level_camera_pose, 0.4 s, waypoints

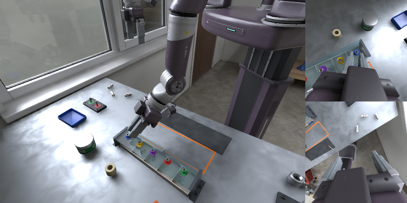R -84 193 751, -1 100 0, -52 0 85, 94. L -87 415 404, -62 77 -16, -26 0 97, 19. Camera 484, -3 58 81, 100 4 0
R479548438499600500448500585094 L478604351438577484474500597019

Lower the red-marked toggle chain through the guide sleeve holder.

L482599356446583487464491593047
